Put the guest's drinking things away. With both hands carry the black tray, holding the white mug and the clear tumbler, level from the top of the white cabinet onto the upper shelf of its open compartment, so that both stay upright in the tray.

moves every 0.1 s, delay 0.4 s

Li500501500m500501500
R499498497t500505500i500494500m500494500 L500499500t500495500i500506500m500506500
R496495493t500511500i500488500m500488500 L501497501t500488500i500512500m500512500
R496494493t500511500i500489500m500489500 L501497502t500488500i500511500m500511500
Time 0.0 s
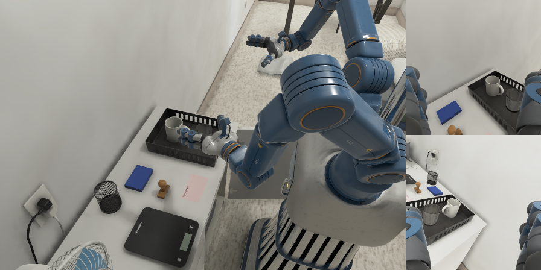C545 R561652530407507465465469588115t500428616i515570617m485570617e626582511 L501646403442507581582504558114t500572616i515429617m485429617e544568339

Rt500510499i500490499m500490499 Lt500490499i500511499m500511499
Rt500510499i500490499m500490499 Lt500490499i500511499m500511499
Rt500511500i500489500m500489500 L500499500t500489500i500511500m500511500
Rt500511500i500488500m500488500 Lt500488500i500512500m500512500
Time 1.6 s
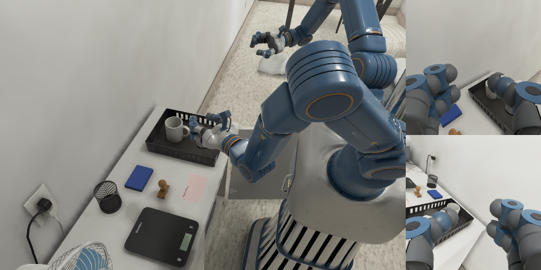C545 R560643527406507465465469588033t500472616i515527617m485527617e626572509 L501637403442507581582504558031t500527615i515473617m485473617e545560339

R500480500t500501500i500499500m500499500e500480500 L500480500t500485492i500513494m500513494e499480500
R501480500t500491504i500507503m500507503e500480500 L500480500t500484491i500513493m500513493e499480500
R501480500t500494503e500480500 L500479499t500505503i500497502m500497502e500480500
R500480500e500480500 L500480499e500480500
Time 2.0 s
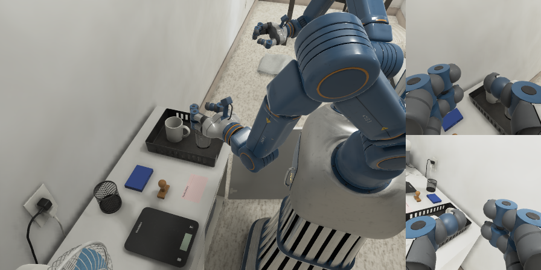C545 R560632528406507465465469588013t500483611i515518614m485518614e626563509 L501627403442507581581504558022t500522615i515478617m485478617e546550338

R500480500i500502501m500502501e500480500 L500480500e499481500
R500479500e500479500 L500479500e500479500
R500479500e500479500 L500479500e500479500
R501480499e500480500 L501480500i500499500m500499500e499480500
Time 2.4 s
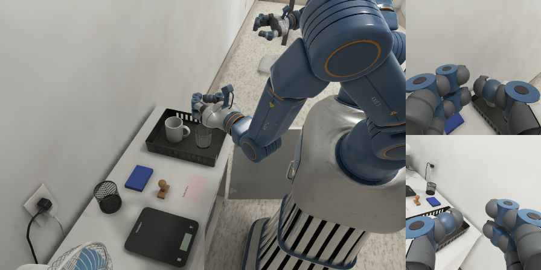C545 R560624528406507465465469588026t500475616i515524617m485524617e626554509 L501618403442507581581504558011t500517613i515483616m485483616e546541338

R501480499e500480500 L501480500e499480500
R500479500e500480500 L500479500e500479500
R500481500e500481501 L500481500e498481500
R500486500e499484503 L500486500e494485501
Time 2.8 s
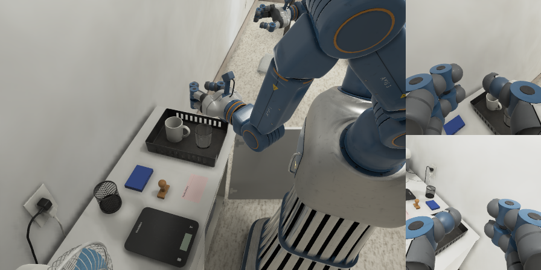C545 R560615527406507465465469588028t500474616i515525617m485525617e626545509 L501609403442507581582504558021t500522616i515479617m485479617e546532338

R500492500e499491503 L501492500e495491501
hold
hold
R501499500
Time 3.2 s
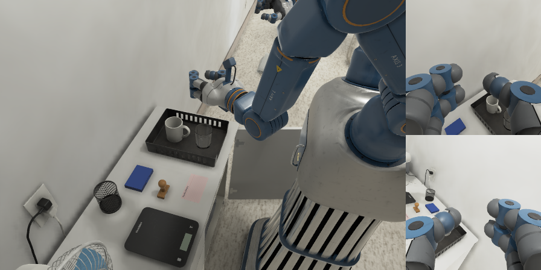C545 R560607527407507465465469588028t500474616i515525617m485525617e626537509 L501602403442507581581504558021t500523616i515479617m485479617e545524339

hold
L500499500
R500500500500500499500
R499502499499501497500
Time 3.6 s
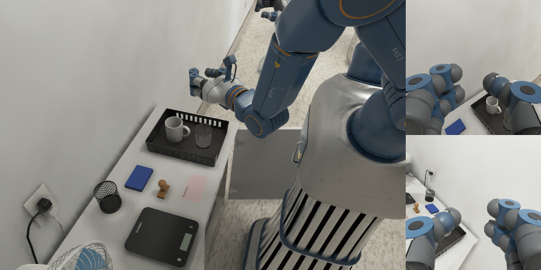C545 R560606528407507465465469588028t500474616i515525617m485525617e626536510 L501601403442507581581504558021t500523616i515479617m485479617e544524339

R498504498499502494500
R497506497498504491500
R495509496498505487500
R494512496498505485500
R493513496498505483500
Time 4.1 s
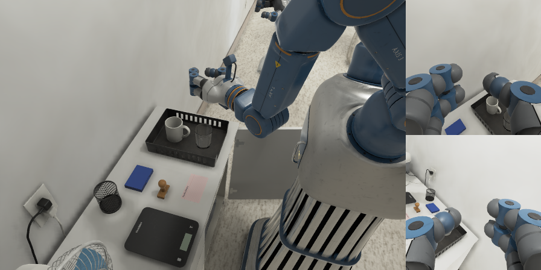C545 R559607527406510466465471589028t500474616i515525617m485525617e625535509 L501601403442507581582504558021t500523616i515479617m485479617e544524339

R493514495497506483500
R493513494497507483500
R493515494498506482500
R493515494498506482500
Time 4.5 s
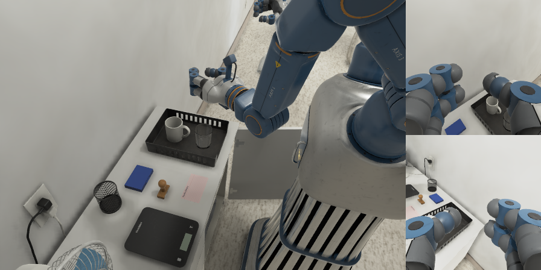C545 R557612526408527472466481592028t500474616i515525617m485525617e623529505 L501601403442507581581504558021t500523616i515479617m485479617e544524339

R492516494498506483500
R491517494498506483500
R491518493499506482500
R491519492499506482500
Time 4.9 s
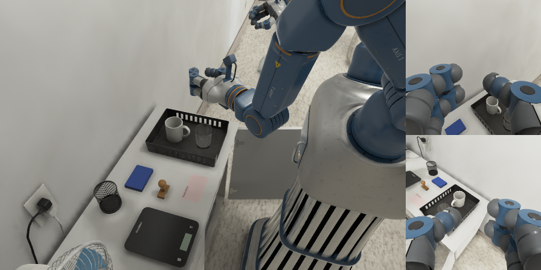C545 R554618523416549479472493596028t500474616i515525617m485525617e620525501 L501601403442507581581504558021t500523616i515479617m485479617e544524339

R491520492499506483500
R490521492500506483500
R489523490500505482500
R488525488500505482500
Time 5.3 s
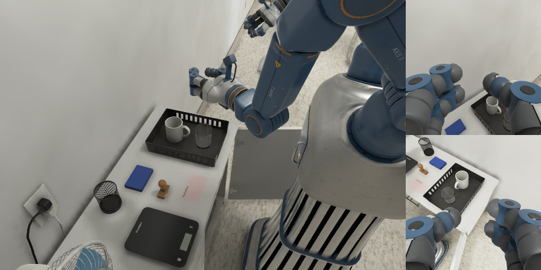C545 R550626521429569484480502598028t500474616i515525617m485525617e614523498 L501601403442507581581504558021t500523616i515479617m485479617e544523339

R487528486501505482500
R485531484502505483500
R483536481503505483500
R482540478503504484500
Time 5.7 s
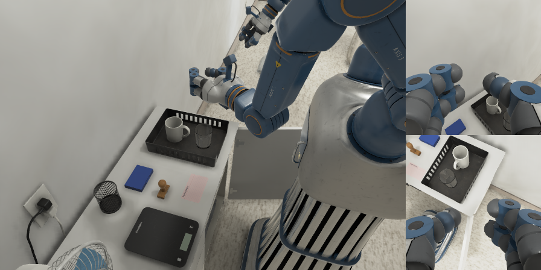C545 R545636517449585488489508599028t500474616i515525617m485525617e601525494 L501601403442507581581504558021t500523616i515479617m485479617e544523339

R482542475504503486500
R482542472504502489500
R483541470504500493500
R484540469504499496500
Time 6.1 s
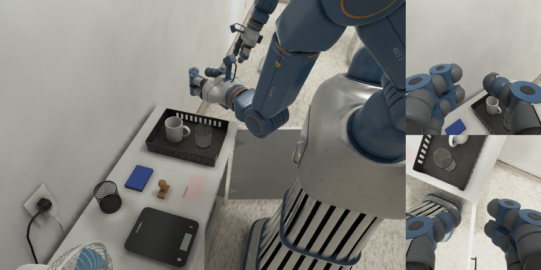C545 R538651509472596493498507600028t500474616i515525617m485525617e578533484 L501601403442507581581504558021t500523616i515479617m485479617e544523339

R484539467504499499500
R484538464503499501500
R485536462501499503500
R486534461500500505500
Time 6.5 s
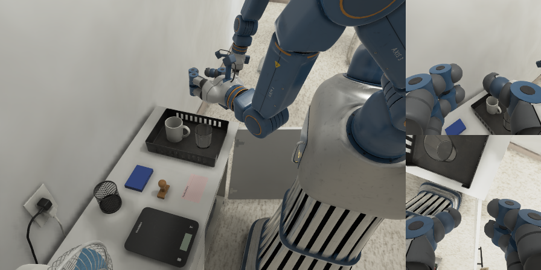C545 R530669497486599499500501600028t500474616i515525617m485525617e560548472 L501601403442507581581504558021t500523616i515479617m485479617e544523339

R487533461499501505500
R487531459497502505500
R487529456495503506500
R488528456494505506500
